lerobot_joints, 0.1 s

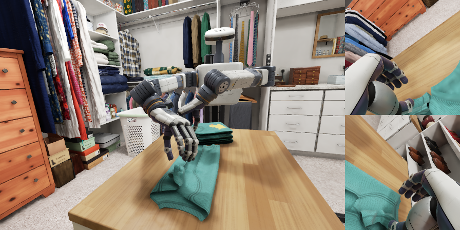R joints 81 37 -77 48 115 -49 -65, 778 -274 83, 35 6 -93, 51 83 24, 51, tips 15 14 124, 21 79 125, 4 80 126, -12 80 121, -27 82 109. L joints 89 -14 -91 43 120 -61 -55, 553 -243 77, 3 -5 -100, 23 97 -5, 28, tips 15 -26 124, 21 -69 126, 4 -69 125, -12 -68 121, -28 -71 109. Torso joints 559. Base. Camera 1159 -267 282, -97 -6 -22, -5 100 -5
{"right_j1.pos": 81.3, "right_j2.pos": 37.3, "right_j3.pos": -76.7, "right_j4.pos": 48.1, "right_j5.pos": 114.7, "right_j6.pos": -48.9, "right_j7.pos": -65.0, "right_grip.pos": 53, "right_thumb_x.pos": 15.3, "right_thumb_y.pos": 13.7, "right_thumb_z.pos": 124.3, "right_index_x.pos": 21.1, "right_index_y.pos": 79.2, "right_index_z.pos": 125.2, "right_middle_x.pos": 4.4, "right_middle_y.pos": 79.6, "right_middle_z.pos": 125.6, "right_ring_x.pos": -12.2, "right_ring_y.pos": 79.7, "right_ring_z.pos": 121.3, "right_little_x.pos": -27.0, "right_little_y.pos": 81.7, "right_little_z.pos": 109.4, "left_j1.pos": 89.1, "left_j2.pos": -14.1, "left_j3.pos": -91.0, "left_j4.pos": 42.8, "left_j5.pos": 120.0, "left_j6.pos": -61.4, "left_j7.pos": -55.4, "left_grip.pos": 29, "left_thumb_x.pos": 15.4, "left_thumb_y.pos": -25.5, "left_thumb_z.pos": 124.3, "left_index_x.pos": 20.9, "left_index_y.pos": -68.6, "left_index_z.pos": 125.5, "left_middle_x.pos": 3.9, "left_middle_y.pos": -68.7, "left_middle_z.pos": 125.3, "left_ring_x.pos": -12.4, "left_ring_y.pos": -68.5, "left_ring_z.pos": 121.4, "left_little_x.pos": -27.6, "left_little_y.pos": -70.7, "left_little_z.pos": 109.2, "t1.pos": 558.6, "forward.pos": 0.0, "left.pos": 0.0, "turn_left.pos": 0.0}

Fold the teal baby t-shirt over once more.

{"right_j1.pos": 79.6, "right_j2.pos": 38.0, "right_j3.pos": -74.0, "right_j4.pos": 47.6, "right_j5.pos": 117.2, "right_j6.pos": -48.8, "right_j7.pos": -67.7, "right_grip.pos": 53, "right_thumb_x.pos": 15.0, "right_thumb_y.pos": 13.3, "right_thumb_z.pos": 124.0, "right_index_x.pos": 21.1, "right_index_y.pos": 79.2, "right_index_z.pos": 125.8, "right_middle_x.pos": 4.5, "right_middle_y.pos": 79.5, "right_middle_z.pos": 125.7, "right_ring_x.pos": -12.2, "right_ring_y.pos": 79.7, "right_ring_z.pos": 121.3, "right_little_x.pos": -27.0, "right_little_y.pos": 81.8, "right_little_z.pos": 109.4, "left_j1.pos": 90.1, "left_j2.pos": -15.8, "left_j3.pos": -91.9, "left_j4.pos": 41.8, "left_j5.pos": 118.9, "left_j6.pos": -61.6, "left_j7.pos": -53.4, "left_grip.pos": 29, "left_thumb_x.pos": 15.3, "left_thumb_y.pos": -25.6, "left_thumb_z.pos": 124.3, "left_index_x.pos": 20.8, "left_index_y.pos": -69.2, "left_index_z.pos": 125.6, "left_middle_x.pos": 3.8, "left_middle_y.pos": -68.7, "left_middle_z.pos": 125.3, "left_ring_x.pos": -12.4, "left_ring_y.pos": -68.6, "left_ring_z.pos": 121.4, "left_little_x.pos": -27.6, "left_little_y.pos": -70.4, "left_little_z.pos": 108.8, "t1.pos": 558.4, "forward.pos": -0.1, "left.pos": 0.0, "turn_left.pos": 0.0}
